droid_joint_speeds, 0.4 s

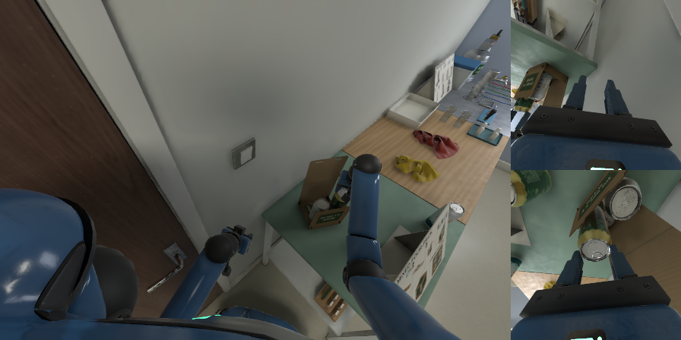R joints -3 30 83 -3 -98 10, 656 -194 235, 26 -3 -97, 13 99 0, 51. L joints -15 -28 133 -4 -71 6, 381 148 186, 56 -9 -82, 15 99 0, 36. Torso joints 816. Base. Camera 105 22 918, 62 19 -76, 29 -96 0

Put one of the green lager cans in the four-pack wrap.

[-0.04, -0.06, -0.05, -0.01, 0.11, 0.04, 0.57, 0.00, 0.00, 0.00, 0.00, 0.00, 0.00, 0.62, 0.000, 0.000, 0.000, 0.000]
